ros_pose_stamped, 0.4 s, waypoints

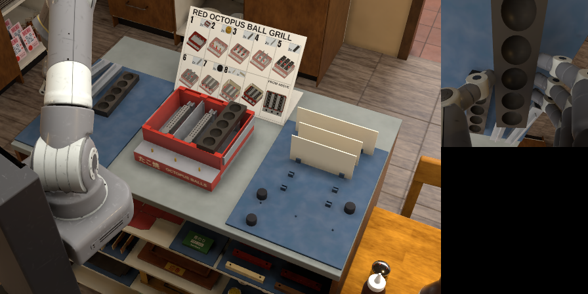R 404 492 952, 0 1 -100, -46 89 1, 52, tips 0 -38 175, 30 37 178, 0 37 178, -30 37 178. Base. Camera -349 -769 2146, 53 45 -72, 63 -77 -1
pose: {position: {x: 0.4037, y: 0.4915, z: 0.9518}, orientation: {x: -0.238, y: 0.971, z: 0.004, w: 0.003}}
gripper: {position: 0.0517}
thumb: {thumb_x: 0.0000, thumb_y: -0.0383, thumb_z: 0.1753}
index: {index_x: 0.0303, index_y: 0.0367, index_z: 0.1779}
middle: {middle_x: 0.0000, middle_y: 0.0366, middle_z: 0.1781}
ring: {ring_x: -0.0303, ring_y: 0.0366, ring_z: 0.1779}
base: {forward: 0.0000, left: 0.0000, turn_left: 0.000}

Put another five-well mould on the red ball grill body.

pose: {position: {x: 0.4790, y: 0.3442, z: 0.9755}, orientation: {x: -0.183, y: 0.983, z: 0.000, w: 0.000}}
gripper: {position: 0.0368}
thumb: {thumb_x: 0.0000, thumb_y: -0.0083, thumb_z: 0.1655}
index: {index_x: 0.0303, index_y: 0.0190, index_z: 0.1740}
middle: {middle_x: 0.0000, middle_y: 0.0198, middle_z: 0.1743}
ring: {ring_x: -0.0303, ring_y: 0.0189, ring_z: 0.1739}
